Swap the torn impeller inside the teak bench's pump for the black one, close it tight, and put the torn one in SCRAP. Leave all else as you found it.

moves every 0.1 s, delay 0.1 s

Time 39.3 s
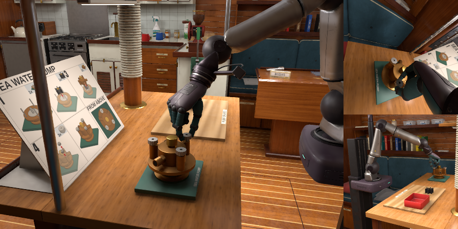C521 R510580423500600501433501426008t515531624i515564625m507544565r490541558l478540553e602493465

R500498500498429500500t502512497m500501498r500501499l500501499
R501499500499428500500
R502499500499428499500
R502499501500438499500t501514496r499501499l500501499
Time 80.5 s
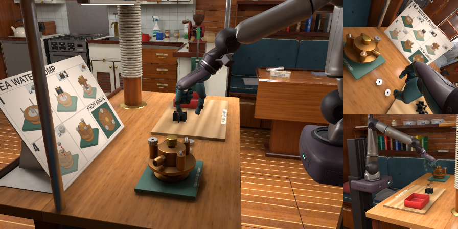C521 R513575458501600500400501500021t515521624i515572625m506543574r490540566l479540559e621489467

R483484470500538501500
R479489466500541501500i500499500
R477495463500543501500t500505499i500495499m500500499r500500499e452512476
R477497461501544501500t500501500i500499500m500501500r500501500
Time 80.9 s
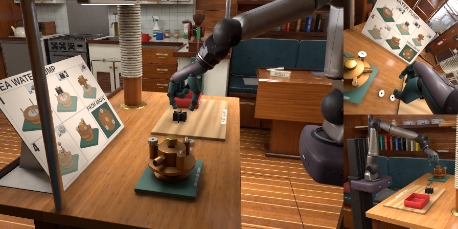C521 R506569448500600499410501544020t515522624i515571625m506543574r490540566l479540559e611491463

R477499460501543500500
R478500460500543500500i500501500r500500501
R478500460500543500500l500499501
R479501461500543500500
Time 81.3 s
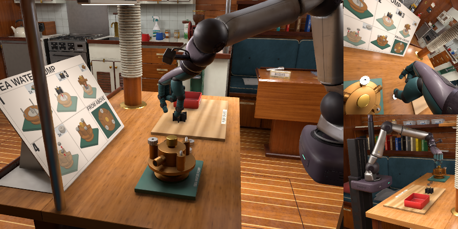C521 R497569434500600500444500583019t515523624i515571625m506544574r490540566l479540559e591500450

R480502463500541500500m500499500
R482504466500537500500i499501500
R487508474500529500500t500504500i500497500m500500499r500500499l500500499
R492511482500521500500t500500501i499500500m500501500
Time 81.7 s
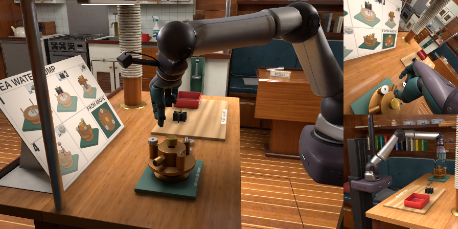C521 R490570421500600500488500599019t515523624i515571625m506543574r490540566l479539560e573519435

R496510491t500499500m500500501
R499505498499505500500i500501500m500500501
Rr500500501
Rl500500501
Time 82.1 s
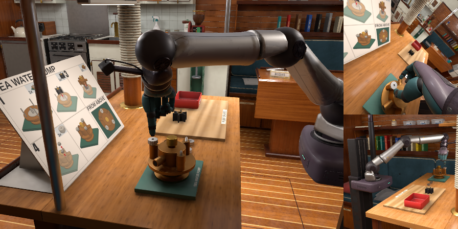C521 R488573418500600500502500600019t515523624i515571625m506544575r490540566l478539559e569525432

hold
hold
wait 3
R501508500
R502517500
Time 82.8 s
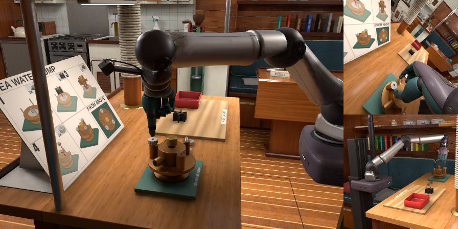C521 R488574418500600500502500600019t515523624i515570625m506544575r490540566l478539560e569525432

R502523501
R502521501
R501513501
hold
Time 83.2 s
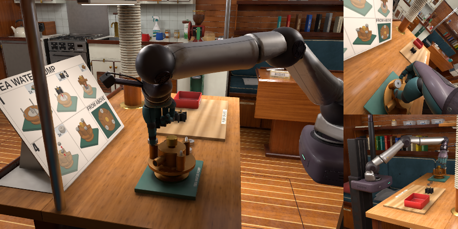C521 R488581418500600500502500600019t515523624i515570625m506544575r490540567l478539560e569525432

hold
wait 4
Rt500511500i500489500
hold
Rt500511500i501489500
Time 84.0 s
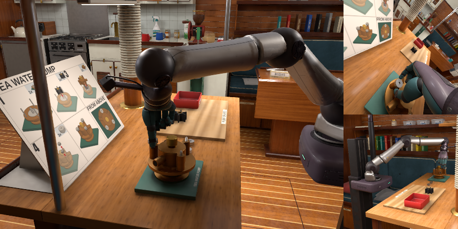C521 R488581418500600500502500600011t515528624i515565626m506544575r490540567l478539560e568525432

R502499501t501502499i501497499m500500499r500500499l501500499
Rt502508497i502491496m500500497r500500497l501501497
Rt502514495i502486494
Rm500500497r500500497l501500497
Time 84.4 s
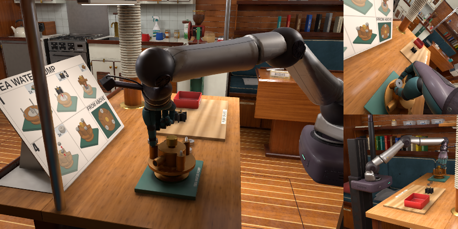C521 R488581418500600500502500600010t515529624i516564625m506544573r490540565l479539558e569525432

Rt501515495i502485495m500500497r500500497l501500498
R501498501500489500500m500500497r500500497l500500498
R501498501500470500500m500500497r500500497l500500498
R501498502500451500500m500500497r500500497l500500498e531453527
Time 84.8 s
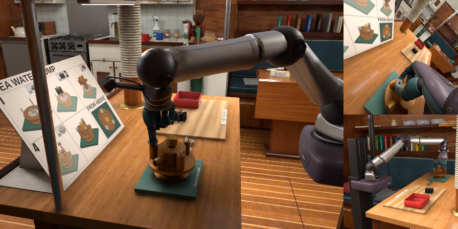C521 R488581418500600500490500599009t515530624i515564625m507544569r490540561l479539555e571521433

R501498502500439500500
R501498501500434500500i502485496m500500497r500501498l500501498
R501498501500432501500
R502499501499432501500t501516496i502486496m500500497r500501498
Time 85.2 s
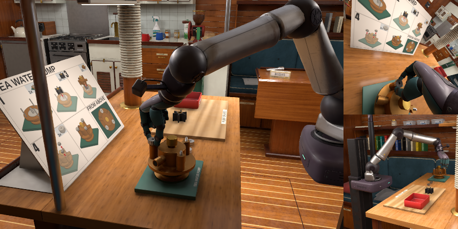C521 R488581418501600500425501566009t515530624i515563625m507544565r491540558l479540552e584505446

R502499501499434501500e518480551
R502499500499436500500m500501498r499501499l500501499
R501500500500439500500
R501500500499440500500t499514496i503484495r499501499l500501499
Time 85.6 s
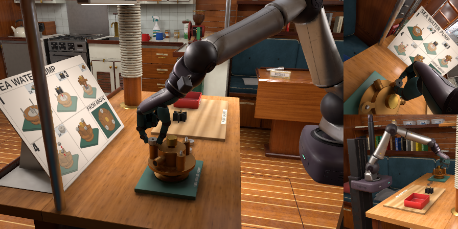C521 R488581418501600501400501495009t517531624i515564626m507545563r490541557l478541551e588500464

R501500500499440500500e472528571
R501500500498439500500
R501499501498437500500
R501498501498434499500
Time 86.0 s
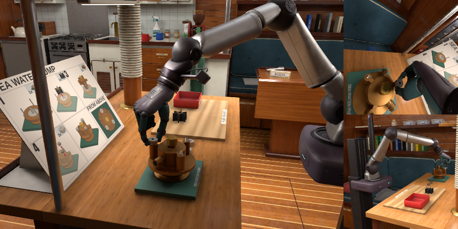C521 R488581418500600502428501430009t515531624i515564626m507545562r490542556l478542551e578512487

R501499501498432499500
R501499500498431498500
R501499500499435499500
R502499500499440499500
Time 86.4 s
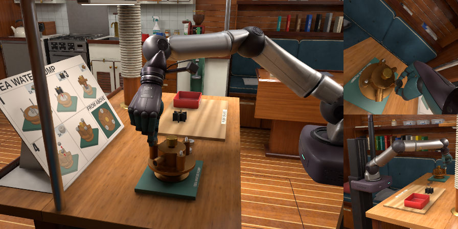C521 R487581418499600501500501400009t515530624i516564625m507545562r490542556l478542551e561534489

R502499501500447499500t501511497i502488497r500501500
R502500501500462499500t500504499i500496499
R502500501500481499500t500499500i500501500r500499500
R502499501500508499500t499497500i500503500r500499500
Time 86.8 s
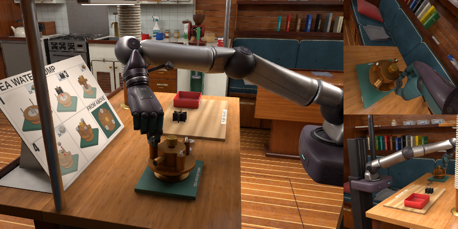C521 R487581418499600499548500412012t516529625i516565626m507545562r490542556l478542551e552544473

R502499501501531499500t499495500i500505500e515485543
R502498502501549500500t499495500i500505500m500499505r500500503l500498504
R502497502500559500500m500499506r500499503l500499503
R502496501499565500500t500499500m500500506r500499507l501498506
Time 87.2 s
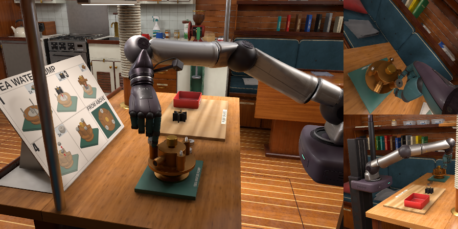C521 R487581418500600501504501400018t515524625i516570626m507544567r490541559l478540554e559535488

R502496501499568500500i499500500m499500506l501499504
R502497501499568501500m499500505r500500504l500500503
R502498501499566501500m500500502r500500502l500500502
R502499502499564501500m500500502r500500502
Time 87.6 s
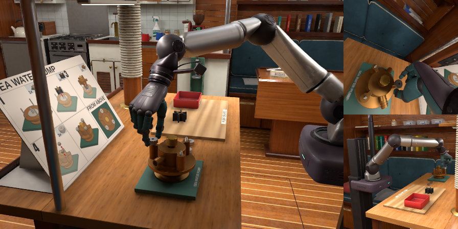C521 R488580418501600501432502427019t515524625i515571626m506544572r490540564l478539558e577513488

R501498502499563501500r500500502e541453434
R501497502500562502500l501500501
R500496502500563502500m500500501
R500496502501564502500
